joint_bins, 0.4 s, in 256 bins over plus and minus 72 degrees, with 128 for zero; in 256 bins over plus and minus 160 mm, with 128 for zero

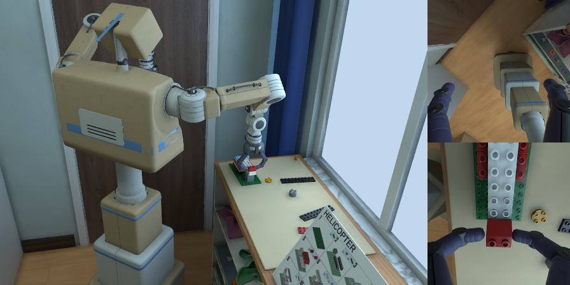R joints 101 43 -137 95 -49 4 -172, 380 -374 948, 0 0 -100, 69 -73 0, 34, tips 0 -26 129, 0 24 130. L joints 121 19 -105 102 -80 27 -98, 374 166 1182, 0 0 -100, 0 -100 0, 126, tips 0 75 146, 0 -74 147. Torso joints 648. Base. Camera -1020 -885 1857, 79 40 -46, 46 -89 3

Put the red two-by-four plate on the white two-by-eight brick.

132 129 129 131 125 129 129 78 128 128 129 128 130 129 128 128 128 128 128 128 128 255 128 128 128 128 128 128 128 128 128 128
